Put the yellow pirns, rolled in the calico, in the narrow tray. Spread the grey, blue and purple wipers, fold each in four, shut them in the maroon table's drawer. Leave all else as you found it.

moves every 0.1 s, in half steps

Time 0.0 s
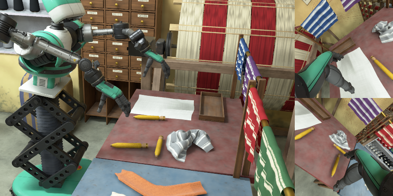C523 R470642543499600500600501491096t515488623i521606624m504606625r487607622l472604602e368559540 L515632635500600500400500509096t515512623i521394624m504394625r487393622l472396602e466593719

hold
B501496500
B505485500
B510470500
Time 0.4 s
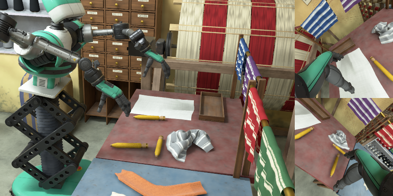C523 R470641540500600499600500491096t515488623i521606624m504606625r487607622l472604602e369559538 L516632632501600499400501509096t515512623i521394624m504394625r487393622l472396602e466593717

B514456500
B516446500
B518442500
B518443500
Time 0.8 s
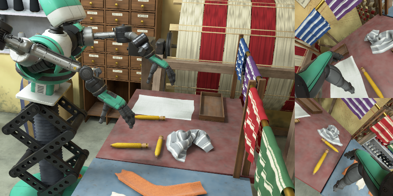C523 R475642516499600500600501491096t515488623i521606624m504606625r487607622l472604602e373559517 L521632608500600500400500510096t515512623i521394624m504394625r487393622l472396602e471593697

B516448500
B513458500
B509471500
hold
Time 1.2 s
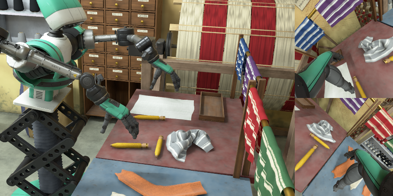C523 R479643500499600501600501491096t515488623i521606624m504606625r487607622l472604602e377559500 L525632592500600500400500509096t515512623i521394624m504394625r487393622l472396602e475593679

hold
hold
hold
hold
